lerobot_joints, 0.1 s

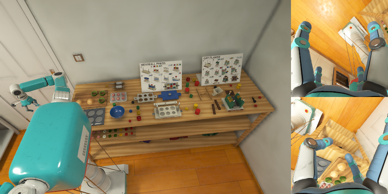R joints 29 72 -22 109 79 -101 137, 399 -430 221, -1 -1 -100, -23 -97 1, 39, tips 0 -27 123, 96 0 108, 0 26 123, -96 0 108. L joints 110 13 -71 55 -75 99 -24, 468 -56 417, 0 0 -100, 0 -100 0, 126, tips 0 73 123, 73 0 123, 0 -73 123, -73 0 123. Torso joints 599. Base. Camera -478 414 1211, -3 -65 -76, -100 9 -4
{"right_j1.pos": 29.4, "right_j2.pos": 71.8, "right_j3.pos": -21.9, "right_j4.pos": 108.9, "right_j5.pos": 78.6, "right_j6.pos": -101.3, "right_j7.pos": 137.2, "right_grip.pos": 31, "right_thumb_x.pos": 0.0, "right_thumb_y.pos": -26.5, "right_thumb_z.pos": 122.9, "right_index_x.pos": 96.2, "right_index_y.pos": 0.0, "right_index_z.pos": 108.3, "right_middle_x.pos": 0.0, "right_middle_y.pos": 26.2, "right_middle_z.pos": 123.0, "right_ring_x.pos": -96.2, "right_ring_y.pos": 0.0, "right_ring_z.pos": 108.5, "left_j1.pos": 110.2, "left_j2.pos": 12.9, "left_j3.pos": -71.2, "left_j4.pos": 54.8, "left_j5.pos": -75.2, "left_j6.pos": 99.5, "left_j7.pos": -23.8, "left_grip.pos": 100, "left_thumb_x.pos": 0.0, "left_thumb_y.pos": 72.7, "left_thumb_z.pos": 123.1, "left_index_x.pos": 72.8, "left_index_y.pos": 0.0, "left_index_z.pos": 123.1, "left_middle_x.pos": 0.0, "left_middle_y.pos": -72.8, "left_middle_z.pos": 123.1, "left_ring_x.pos": -72.8, "left_ring_y.pos": 0.0, "left_ring_z.pos": 123.1, "t1.pos": 598.6, "forward.pos": 0.0, "left.pos": 0.0, "turn_left.pos": 0.0}

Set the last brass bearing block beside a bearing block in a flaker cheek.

{"right_j1.pos": 29.5, "right_j2.pos": 71.7, "right_j3.pos": -22.0, "right_j4.pos": 108.8, "right_j5.pos": 78.5, "right_j6.pos": -101.3, "right_j7.pos": 137.2, "right_grip.pos": 31, "right_thumb_x.pos": 0.0, "right_thumb_y.pos": -27.1, "right_thumb_z.pos": 122.9, "right_index_x.pos": 96.2, "right_index_y.pos": 0.0, "right_index_z.pos": 108.3, "right_middle_x.pos": 0.0, "right_middle_y.pos": 26.5, "right_middle_z.pos": 123.1, "right_ring_x.pos": -96.3, "right_ring_y.pos": 0.0, "right_ring_z.pos": 108.4, "left_j1.pos": 110.1, "left_j2.pos": 12.9, "left_j3.pos": -71.2, "left_j4.pos": 54.8, "left_j5.pos": -75.2, "left_j6.pos": 99.4, "left_j7.pos": -23.9, "left_grip.pos": 100, "left_thumb_x.pos": 0.0, "left_thumb_y.pos": 72.7, "left_thumb_z.pos": 123.1, "left_index_x.pos": 72.8, "left_index_y.pos": 0.0, "left_index_z.pos": 123.1, "left_middle_x.pos": 0.0, "left_middle_y.pos": -72.8, "left_middle_z.pos": 123.1, "left_ring_x.pos": -72.8, "left_ring_y.pos": 0.0, "left_ring_z.pos": 123.1, "t1.pos": 598.6, "forward.pos": -51.4, "left.pos": 0.4, "turn_left.pos": -0.3}
